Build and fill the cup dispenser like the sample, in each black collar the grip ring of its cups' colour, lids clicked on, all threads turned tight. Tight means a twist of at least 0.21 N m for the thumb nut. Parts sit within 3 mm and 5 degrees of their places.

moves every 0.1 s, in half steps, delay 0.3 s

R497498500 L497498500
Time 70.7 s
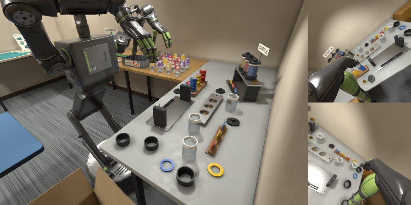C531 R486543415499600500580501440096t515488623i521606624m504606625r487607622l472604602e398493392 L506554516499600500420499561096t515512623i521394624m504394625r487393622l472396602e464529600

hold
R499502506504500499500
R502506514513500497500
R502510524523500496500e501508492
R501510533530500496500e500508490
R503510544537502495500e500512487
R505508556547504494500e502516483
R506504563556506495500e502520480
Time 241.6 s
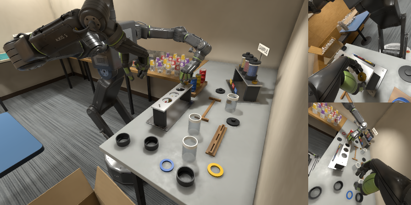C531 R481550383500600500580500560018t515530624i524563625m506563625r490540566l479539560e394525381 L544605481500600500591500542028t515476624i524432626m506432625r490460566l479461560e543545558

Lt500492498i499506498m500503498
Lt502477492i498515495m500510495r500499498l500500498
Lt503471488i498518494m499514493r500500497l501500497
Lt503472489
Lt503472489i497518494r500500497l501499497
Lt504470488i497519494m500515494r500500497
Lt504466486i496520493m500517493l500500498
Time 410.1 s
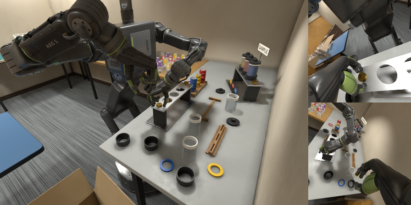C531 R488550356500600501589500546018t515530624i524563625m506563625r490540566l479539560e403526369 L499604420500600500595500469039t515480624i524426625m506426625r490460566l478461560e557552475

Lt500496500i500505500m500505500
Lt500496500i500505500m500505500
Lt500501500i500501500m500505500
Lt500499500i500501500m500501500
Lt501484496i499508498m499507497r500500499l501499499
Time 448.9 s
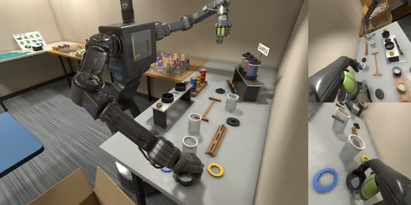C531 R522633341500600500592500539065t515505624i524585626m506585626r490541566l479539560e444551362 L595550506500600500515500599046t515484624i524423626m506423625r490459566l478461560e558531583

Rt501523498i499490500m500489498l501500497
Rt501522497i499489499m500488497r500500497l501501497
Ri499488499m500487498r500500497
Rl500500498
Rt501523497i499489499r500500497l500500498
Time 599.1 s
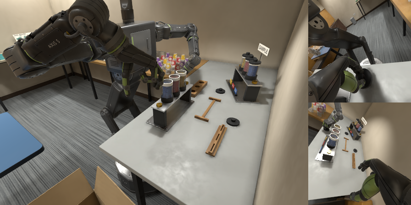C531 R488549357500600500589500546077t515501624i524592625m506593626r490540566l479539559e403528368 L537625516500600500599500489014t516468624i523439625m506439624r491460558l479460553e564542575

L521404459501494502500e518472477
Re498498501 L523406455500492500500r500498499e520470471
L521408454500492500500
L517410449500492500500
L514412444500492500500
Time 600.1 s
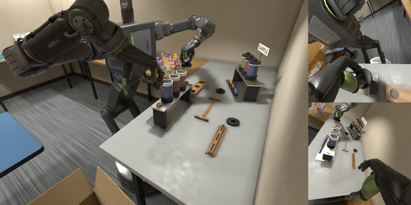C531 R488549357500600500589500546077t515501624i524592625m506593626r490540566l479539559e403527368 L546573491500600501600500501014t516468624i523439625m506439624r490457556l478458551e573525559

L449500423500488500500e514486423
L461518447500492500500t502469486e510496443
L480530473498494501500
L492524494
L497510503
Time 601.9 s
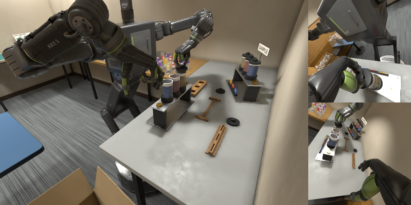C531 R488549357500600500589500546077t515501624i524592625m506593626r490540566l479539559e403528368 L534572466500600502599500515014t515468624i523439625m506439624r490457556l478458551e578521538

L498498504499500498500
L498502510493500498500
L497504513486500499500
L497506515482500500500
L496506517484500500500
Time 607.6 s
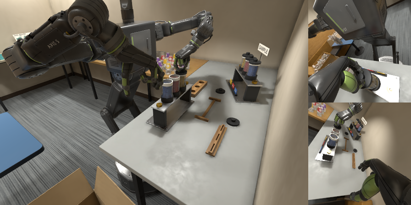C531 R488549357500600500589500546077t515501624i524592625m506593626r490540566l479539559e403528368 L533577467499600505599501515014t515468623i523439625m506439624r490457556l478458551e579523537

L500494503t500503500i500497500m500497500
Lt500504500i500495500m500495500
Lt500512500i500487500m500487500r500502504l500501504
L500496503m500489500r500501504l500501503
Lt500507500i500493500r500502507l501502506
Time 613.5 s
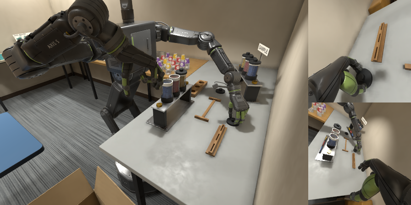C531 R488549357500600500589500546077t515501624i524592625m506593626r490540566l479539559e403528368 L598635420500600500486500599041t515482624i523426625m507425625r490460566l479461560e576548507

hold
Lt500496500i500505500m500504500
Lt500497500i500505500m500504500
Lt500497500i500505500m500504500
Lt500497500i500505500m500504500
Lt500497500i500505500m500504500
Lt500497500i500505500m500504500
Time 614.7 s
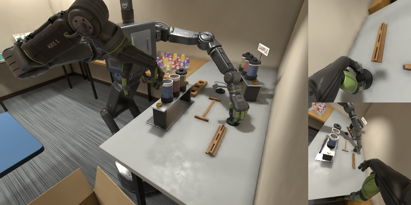C531 R488549357500600500589500546077t515501624i524592625m506593626r490540566l479539559e403528368 L598635420500600500486500599020t515473624i524440626m507437625r490460566l479461560e576548507

Lm500505500
Lt501493499i500502500m499502499
Lt501482496i499508498m499506497r500500497l500500498
Lt502478494i498510497m499507496
Lt501479494i498509497m500510495r500500497l501500497
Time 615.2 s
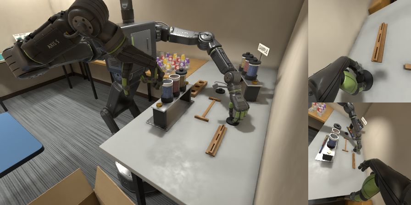C531 R488549357500600500589500546077t515501624i524592625m506593626r490540566l479539559e403528368 L598635420500600500486500599020t515477624i524441625m507442626r490460566l479461560e576549507

Lt501478493i498510496m499512494r500500497l501499497
Lr500500497
Lt501478493r500500497l500500498
Lr500500497l500500498
hold
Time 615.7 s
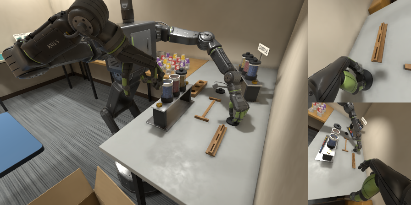C531 R488549357500600500589500546077t515501624i524592625m506593626r490540566l479539559e403528368 L598635420500600500486500599015t515473624i523443625m506442625r490460563l479461556e576549507

L498484501r500499497l500499498
L497462503e506470501
L492434506500504500500e509446511
L482412510500510500500r499499498l500499499
L470398514500516500500
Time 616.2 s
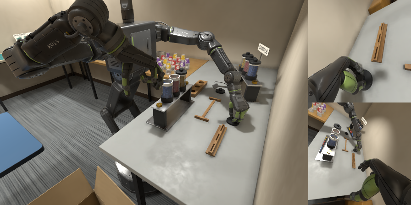C531 R488549357500600500589500546077t515501624i524592625m506593626r490540566l479539559e403528368 L598634420500600500486500599014t515472624i523443625m505442625r491460559l479460553e576548507

L460400518498522501500t500477492i498510496m501512494l500499499
L453404521498528501500t501473490i498512495m500514492r500498499e506456539
L447406523501530502500t501470488i497514494m500515491e502456537
L444408526501534502500t502469488m499516491e501464536
L439410527501536502500e500470531
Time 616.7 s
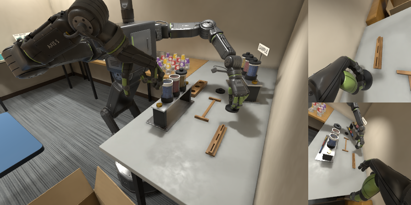C531 R488549357500600500589500546077t515501624i524592625m506593626r490540566l479539559e403527368 L592612422500600500497500600014t515472624i523443625m505442625r490458556l478459552e579532514

L438416528501536502500e499476527
L436420527500538500500e498478523
L435426528500538500500e497480518
L435434528500538503500e496480511
L435442528500538503500e497484505
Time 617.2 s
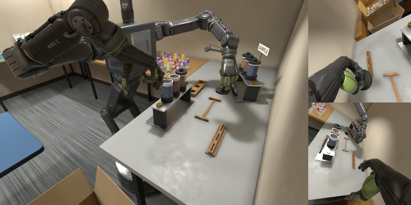C531 R488549357500600500589500546077t515501624i524592625m506593626r490540566l479539559e403528368 L575586429500600500531500595013t514471624i522443625m503442624r490457556l478458551e578520526

L438450528501538502500
L436458530501538502500
L438466528501538502500t501470488i498515493m502517491
L435474528500538500500t500473490i499513494m502515492
L435482528500538500500t500476492i499512495m503514493l500500499e500498490
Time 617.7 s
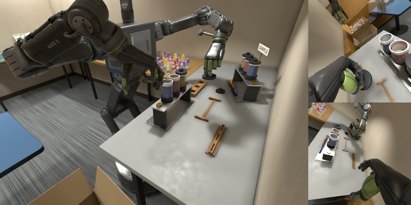C531 R488549357500600500589500546077t515501624i524592625m506593626r490540566l479539559e403528368 L560571435500600500559500580013t514471624i522443625m503442624r490457556l478458551e578516528

L436488530501536502500t500480494i499509497m503513494e498494488
L438494528501536502500t500478492i498509496
L438498528501536502500t501479493i498508497m500512494
L436502530501538502500
L439502527498536501500m500513494e498502476
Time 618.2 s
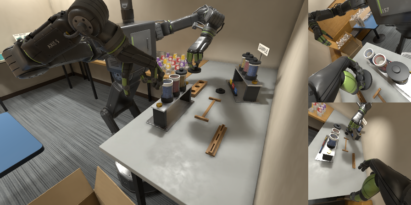C531 R488549357500600500589500546077t515501624i524592625m506593626r490540566l479539559e403528368 L543565442500600501584499555014t513472624i523445624m506441625r490457556l478458551e577515527

L439502527498536501500e497498474
L450512524500528500500
L469530516500518500500
L486532509
L495516504501502502500
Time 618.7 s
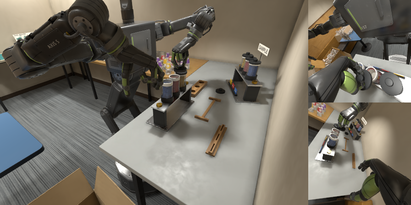C531 R488549357500600500589500546077t515501624i524592625m506593626r490540566l479539559e403528368 L524566450500600500598500520014t512472624i523445624m505441625r490456556l478458550e577516520

hold
hold
hold
L500498503t503479493m500514493
hold
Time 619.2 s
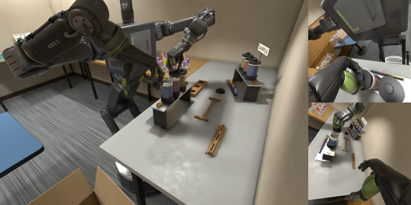C531 R488549357500600500589500546077t515501624i524592625m506593626r490540566l479539559e403528368 L521571451499600501599500515014t512472624i523445624m505441625r490456556l478458550e578519519

hold
hold
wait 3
L497502513489500499500
L497508521480500498500
L496510524477500498500
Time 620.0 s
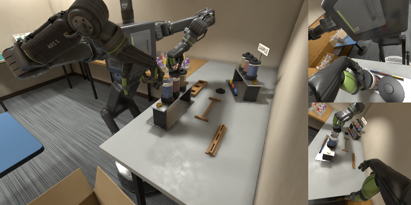C531 R488549357500600500589500546077t515501624i524592625m506593626r490540566l479539559e403528368 L521571451499600501599500515014t513472624i523444624m505441625r490456556l478458550e578519519

L497510521479500499500
L497510513486500499500
L498508504
L500504497
L501500494
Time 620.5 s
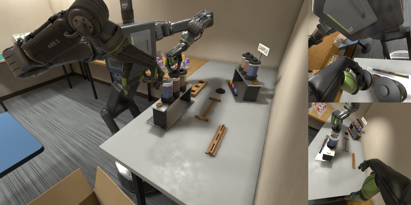C531 R488549357500600500589500546077t515501624i524592625m506593626r490540566l479539559e403528368 L521574454501599485599502515014t513472624i523444624m505441625r490456556l478458550e579522528

L502500496t504479493i498509496
L500500497503500500500
L501500494510500502500e497490474
L501502494518500503500
L501504494521500503500
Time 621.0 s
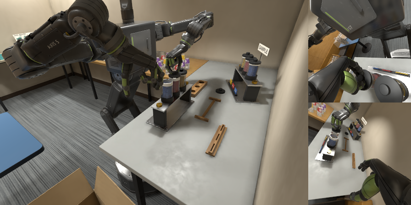C531 R488550357500600500589500546077t515501624i524592625m506593626r490540566l479539559e403528368 L521575453501599484599501515014t514472624i523444624m505441625r490456556l478458550e579523528

L500504497517500502500
L500502503510500500500
L499502508503500500500
hold
hold
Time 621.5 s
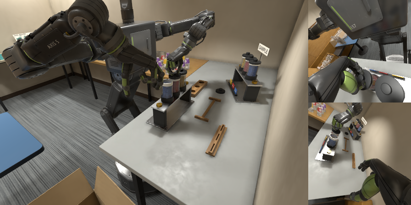C531 R488550357500600500589500546077t515501624i524592625m506593626r490540566l479539559e403528368 L521576452499600500599501515014t515472624i523444624m505442625r490456556l478458550e578521520

Lt501479493
hold
hold
L500506503
L498512504
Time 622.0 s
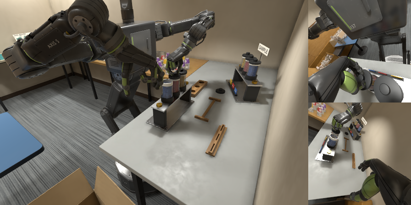C531 R488549357500600500589500546077t515501624i524592625m506593626r490540566l479539559e403528368 L521577452499600500599501515014t515472624i523444624m505442625r490456556l478458550e578522520

L498516504t501477492i498510496
L500520503t502474490i498511495m500515492
L500522503t504470488i498512495m500514493
L501524504t504468487i497513494m501515492
L500524503m501515493
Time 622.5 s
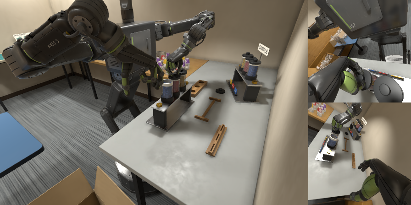C531 R488549357500600500589500546077t515501624i524592625m506593626r490540566l479539559e403528368 L521577452499600499599501515014t514472623i523445624m505442624r490456556l478458550e578522520

hold
L501516504
L501510504
L501502502
L501496502
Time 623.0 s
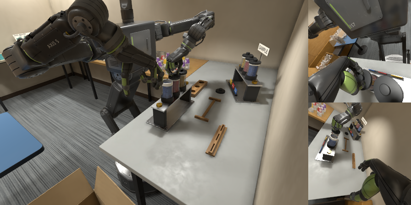C531 R488549357500600500589500546077t515501624i524592625m506593626r490540566l479539559e403528368 L521577452500600499599500515013t514472623i522444624m504442624r490456556l478458550e578522520

L500492503
L499490506t504472490i499513495m501514493
L499490506t503479494i499510497m501512495
L498492504
Lt501479493i498510496
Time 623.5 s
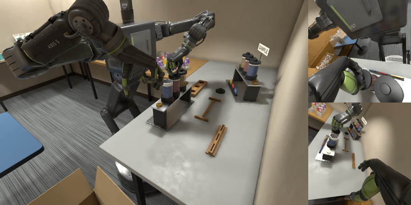C531 R488549357500600500589500546077t515501624i524592625m506593626r490540566l479539559e403528368 L521576452499600500599501515013t515471623i523444624m504441625r490456556l478458550e578522520

hold
hold
hold
hold
hold
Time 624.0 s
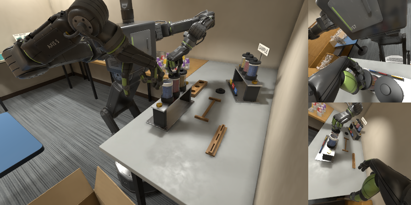C531 R488549357500600500589500546077t515501624i524592625m506593626r490540566l479539559e403528368 L521576452499600500599501515014t515471624i524444625m505441625r490456556l478458550e578522520

hold
L500500503
L500502500
L498504501
L500502503
L500502503
L500502503
hold
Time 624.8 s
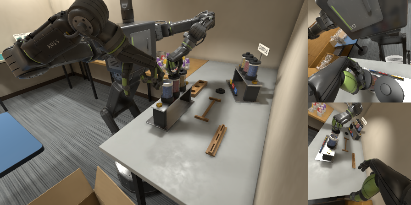C531 R488549357500600500589500546077t515501624i524592625m506593626r490540566l479539559e403528368 L521576452499600500599501515014t515471624i524444625m505441626r490456556l478458550e578522520

hold
L504498505t501489497i499505498m500506497e500494503
L507496505t501500500i500501500m500501500
Lt500502500i500498500m500498500
L503494503t500504500i500496500m500496500
Lt500509500i500486500m500486500r500501502l500501501
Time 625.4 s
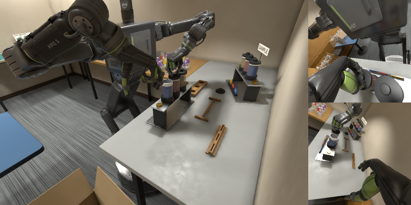C531 R488549357500600500589500546077t515501624i524592625m506593626r490540566l479539559e403528368 L522577452499600500599501515014t515472624i524443625m505441626r490456556l478458550e578522521

L500496503t500512500i500482500m501484499r500502506l500501503
Lt500505500i500487500m501489499r500502504l501502506
Lr500502506l501501504
Lm501500500r500501505
Li499500500r500501505l500500502
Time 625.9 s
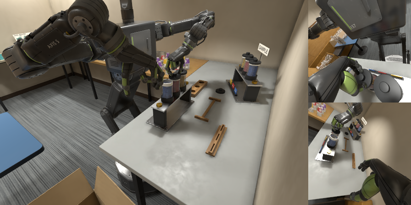C531 R488549357500600500589500546077t515501624i524592625m506593626r490540566l479539559e403528368 L522576452499600500599501515036t515481624i524431625m505429626r490458558l478459551e578522521

L501494504r500500502
L505474506500498500500r500500501
L516452513500492500500l500500502
L544450531500482500500r500500501e500480562
L571460551500472500500e498488595
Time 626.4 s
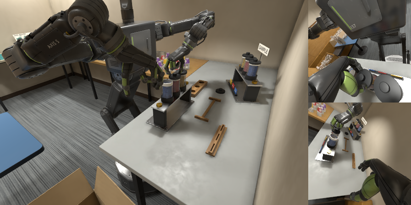C531 R488549357500600500589500546077t515501624i524592625m506593626r490540566l479539559e403528368 L522575452499600500599501515041t515481624i523425625m507425625r490460565l478460557e578521521

L584472557500466500500l501500501e494500606
L588478559500464500500e488506601
L590484558500464500500e483512592
L591490557502464499500e479516588
L589500556502464499500e476516577
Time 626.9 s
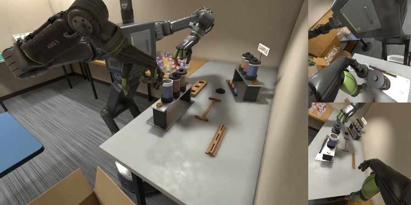C531 R488549357500600500589500546077t515501624i524592625m506593626r490540566l479539559e403528368 L538565462499600499593501537041t515481624i523425625m507425625r490460566l479460559e577519545

L589508556502464499500
L589518556502464499500
L586528556500466500500
L584536555500466500500
L582544552502466499500
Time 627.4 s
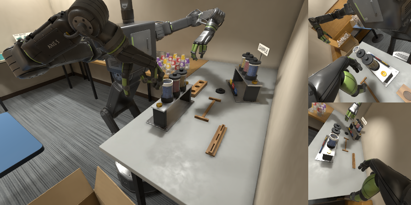C531 R488549357500600500589500546077t515501624i524592625m506593626r490540566l479539559e403528368 L563565477499600499575501566041t515481624i523425625m507425625r490460566l479460559e570524566

L579550551502468499500
L576556548502470499500
L572560546502470499500e485512520
L571562545500470497500e490508513
L571562545499472498500
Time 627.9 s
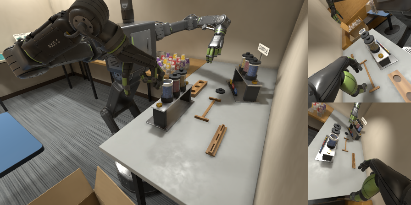C531 R488549357500600500589500546077t515501624i524592625m506593626r490540566l479539559e403528368 L585576491499600500551501586041t515481624i523425625m507425625r490460566l479460559e564531576

L568564545499472498500
L564566543502472499500
L558566538502476499500
L547568531500482497500
L534568522500486497500
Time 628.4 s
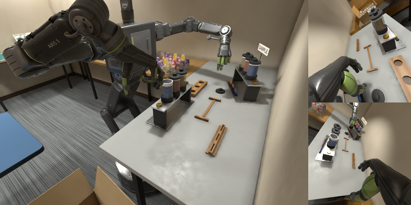C531 R488549357500600500589500546077t515501624i524592625m506593626r490540566l479539559e403528368 L603592502499600499528501596041t515481624i523425625m507425625r490460566l479460559e562534579

L519568513
L507564505499496498500
L501560502e512512483
L498552501
L500528500
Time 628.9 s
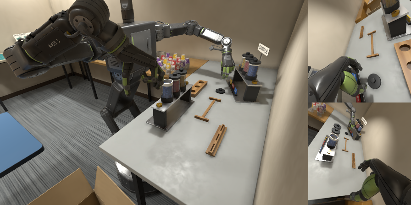C531 R488549357500600500589500546077t515501624i524592625m506593626r490540566l479539559e403528368 L615613509500600500512500599041t515481624i523425625m507425625r490460566l479460559e565539575

hold
L497498500
hold
hold
hold
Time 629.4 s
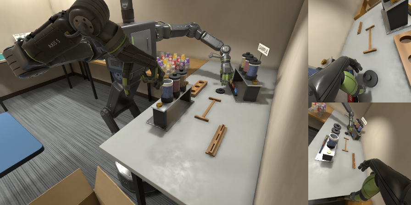C531 R488549357500600500589500546077t515501624i524592625m506593626r490540566l479539559e403528368 L615623509500600499512501599041t515481624i523425625m507425625r490460566l479460559e567541573

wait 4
L493524495503500500500
L488550492
L491558495
L496546498
L498524501
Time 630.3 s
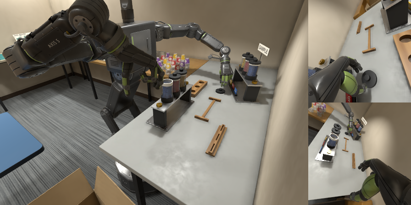C531 R488549357500600500589500546077t515501624i524592625m506593626r490540566l479539559e403528368 L614628508500600501512499599041t515481624i523425625m507425625r490460566l479460559e568543571

hold
L498498501
hold
Lt500496500i500504500m500504500
L498500501
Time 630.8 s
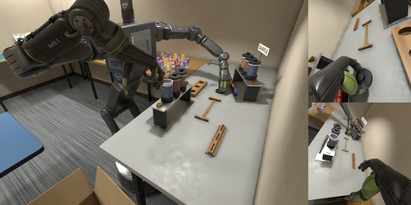C531 R488549357500600500589500546077t515501624i524592625m506593626r490540566l479539559e403528368 L613635508500600500512500599041t515481624i523425625m507425625r490460566l479460559e568546569

Lm500504500
Lt499497500i500504500m500504500
Lm500504500
Lt500497500i500503500m500504500
Lt500497500i500504500m500504500
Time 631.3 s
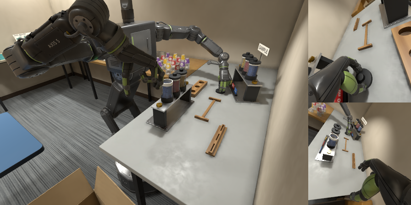C531 R488549357500600500589500546077t515501624i524592625m506593626r490540566l479539559e403528368 L613635508500600500512500599033t515477624i523429625m507430625r490460566l479460559e568546569

Lt500497500m500504500
Lt500497500i500504500m500504500
Lt500497500i500504500m500504500
Lt500502500i500504500m500504500
Li500504500m500504500
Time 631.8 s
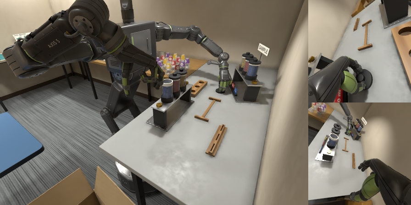C531 R488549357500600500589500546077t515501624i524592625m506593626r490540566l479539559e403528368 L613635508500600500512500599024t515474624i523434625m507436625r490460566l479460559e568546569

Li500504500m500505500
Li500504500m500505500
Li500504500m500505500
Li500504500m500499500
Li500505500
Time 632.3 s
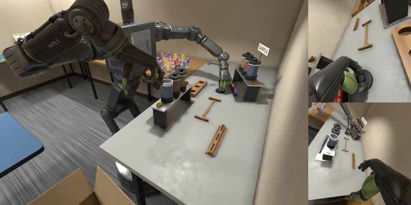C531 R488549357500600500589500546077t515501624i524592625m506593626r490540566l479539559e403528368 L613635508500600500512500599020t515477624i523440625m507442625r490460566l479460559e568546569

Li500505500m500498500
L498496501i500505500
L498474501t501492499i499503499m499503499
L496448498500502500500t502478495i498508496m499509496r500500497l500500498
L485420492500504500500t503472492i497511494m499512494e491464523
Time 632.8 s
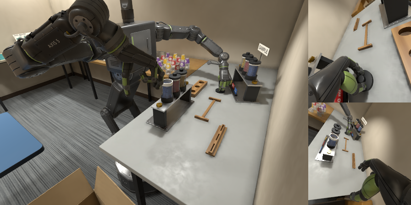C531 R488549357500600500589500546077t515501624i524592625m506593626r490540566l479539559e403528368 L613635508500600500512500599019t515478624i524445626m507441625r490460566l479460559e568546569

L472402482500508500500t502478494i498511495m500509496r500500497l501500497e488462526
L460396474500514500500t502476493i497513495m500511495r500500497e486464527
L452400467498518501500t503473491i497514494m499512494r500500497l501499498
L445408462500520503500t503470489i496516493m498514493r500500497l500500498
L440414459501520502500t504466487i495517492m498515492r500500497l500500498
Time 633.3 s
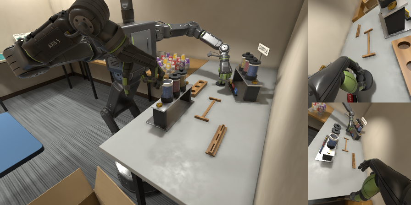C531 R488549357500600500589500546077t515501624i524592625m506593626r490540566l479539559e403528368 L609617506500600500516499599015t515474624i524445625m506443625r490460563l479460557e566539574

L437416456500522500500t504467487m500516491l500500498
L435416456498524501500r500499497l500499498
L433420454500524503500t503467487i501519491m501515492l500499498
L430424454501524502500t501465486i502516493m498512494
L428426451500526500500t500467487i501513494m496511494r499499498l500499498e517474473
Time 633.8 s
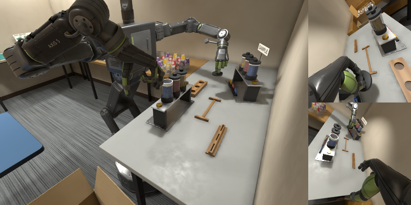C531 R488549357500600500589500546077t515501624i524592625m506593626r490540566l479539559e403528368 L592590493500600500537500593014t517475625i518447625m508445624r490460559l479460553e564533577

L428430451498528501500t499475492i498505498m496510496e519468466
L424436449498528501500i500507497m497510495
L420440447500528500500t500478493m499513494r500498499
L417446444500530500500m499514493
L416454443500530503500e525466433
